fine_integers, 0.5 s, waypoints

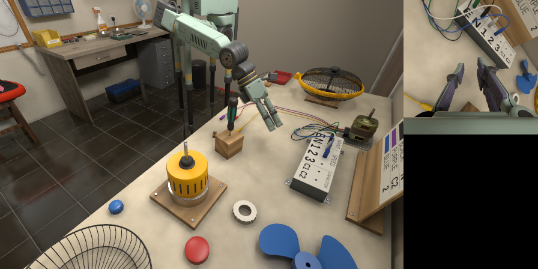R 849 -104 88, 56 33 -76, 82 -34 46, 28. Base. Camera 1274 -515 463, -74 29 -61, 37 93 -1
84885,-10398,8783,22658,17550,10522,2783,0,0,0

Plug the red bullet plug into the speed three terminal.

73719,-12725,7240,19404,23248,4695,2783,2,-9,0
